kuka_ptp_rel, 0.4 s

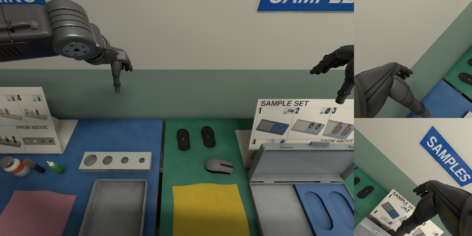R joints 17 122 -6 127 100 -50 38, 419 -345 436, 0 0 -100, 100 0 0, 81, tips 13 -10 103, 18 89 104, 3 90 105, -11 90 102, -24 88 86. L joints 121 50 -113 119 74 -64 65, 512 156 377, 0 0 -100, -99 15 0, 81, tips 13 10 103, 18 -89 104, 3 -90 105, -11 -90 102, -24 -88 86. Torso joints 820. Base. Head 0 52. Camera 128 -1 683, 61 0 -79, 0 -100 0

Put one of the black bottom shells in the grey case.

R: PTP_REL {A1 -0.08, A2 0.01, A3 0.06, A4 -0.02, A5 -0.01, A6 0.01, A7 0.02}
R: GRIP(62.6)
R: SET_index({index_x -5.3, index_y 0.0, index_z 0.0})
R: SET_middle({middle_x 1.0, middle_y -52.1, middle_z -34.1})
R: SET_ring({ring_x 1.0, ring_y -53.7, ring_z -25.7})
R: SET_little({little_x 5.0, little_y -47.4, little_z -4.8})
